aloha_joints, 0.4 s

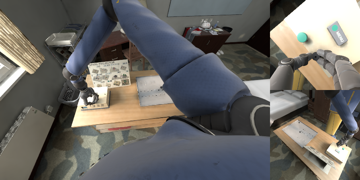R joints 105 -2 -131 100 -47 8 -112, 661 133 920, 0 1 -100, 53 -85 -1, 12, tips 0 -19 176, 15 15 177, -15 16 177. Torso joints 837. Base. Head -26 53. Camera 126 -34 1645, 54 -26 -80, -43 -90 0
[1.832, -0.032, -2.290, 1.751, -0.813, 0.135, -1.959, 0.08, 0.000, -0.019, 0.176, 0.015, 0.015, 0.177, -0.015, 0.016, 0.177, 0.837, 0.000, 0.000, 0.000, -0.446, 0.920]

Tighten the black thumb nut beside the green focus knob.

[1.741, 0.036, -2.157, 1.736, -0.971, 0.069, -1.157, 0.00, 0.000, 0.002, 0.166, 0.015, 0.000, 0.170, -0.015, -0.001, 0.170, 0.838, 0.000, 0.000, 0.000, -0.445, 0.920]
